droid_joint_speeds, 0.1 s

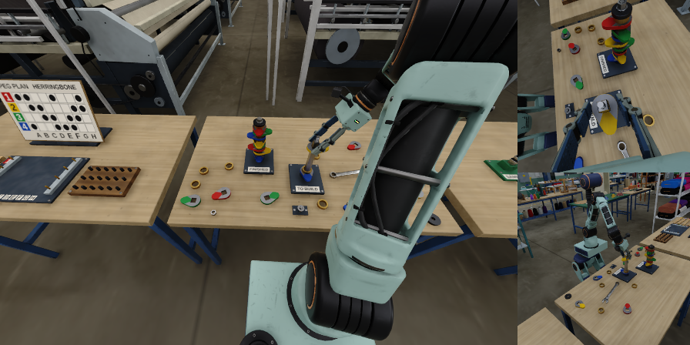R joints 9 25 -18 97 35 77 -130, 487 -47 1049, -1 50 -86, 100 1 0, 55. Torso joints 357. Base. Camera -5 139 1487, 62 3 -78, 5 -100 0

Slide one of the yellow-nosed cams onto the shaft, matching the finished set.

[0.08, 0.27, 0.10, 0.22, 0.13, -0.41, -0.29, 0.63, 0.000, 0.000, 0.000, 0.00]
